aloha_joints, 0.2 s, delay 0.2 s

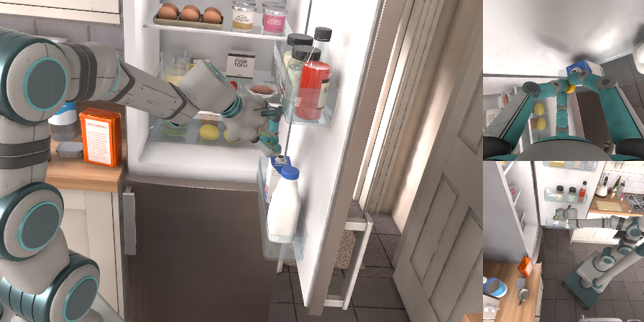R joints -19 -15 16 118 -57 27 -106, 634 56 230, 75 -15 -64, -63 12 -77, 11, tips 0 -2 175, 20 7 177, -20 8 177. Camera -177 -545 723, 66 57 -49, 69 -72 10
[-0.327, -0.265, 0.283, 2.054, -1.000, 0.467, -1.843, 0.06, 0.000, -0.002, 0.175, 0.020, 0.007, 0.177, -0.020, 0.008, 0.177]

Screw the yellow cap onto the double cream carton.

[-0.264, -0.230, 0.306, 2.029, -1.038, 0.403, -1.837, 0.00, -0.001, -0.001, 0.174, 0.003, 0.005, 0.169, -0.005, 0.006, 0.169]
